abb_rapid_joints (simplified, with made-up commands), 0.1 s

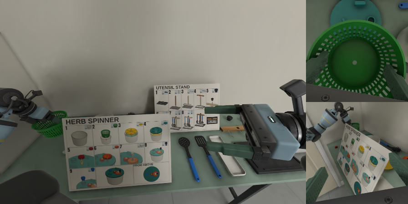R joints 74 26 -22 121 -82 75 -22, 426 -35 347, -2 96 -28, 100 3 5, 110. L joints 14 58 46 101 -119 101 -3, 376 653 156, 36 8 -93, 20 -98 0, 99. Torso joints 403. Base. Head 21 34. Camera 198 32 546, 77 30 -56, 36 -93 0
T_ROB_R: MoveAbsJ [74.0,25.7,-22.3,120.8,-81.7,74.5,-22.2], v10, fine, tool0;
T_ROB_R: g_MoveTo 110.0;
T_ROB_L: MoveAbsJ [14.4,58.1,46.2,101.2,-119.0,101.3,-2.6], v10, fine, tool0;
T_ROB_L: g_MoveTo 98.5;
Set_torso [402.6];
Set_base [0.0,0.0,0.0];
Set_head [21.4,34.2];

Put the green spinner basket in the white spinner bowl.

T_ROB_L: g_MoveTo 102.0;
Set_base [0.0,5.9,-0.5];
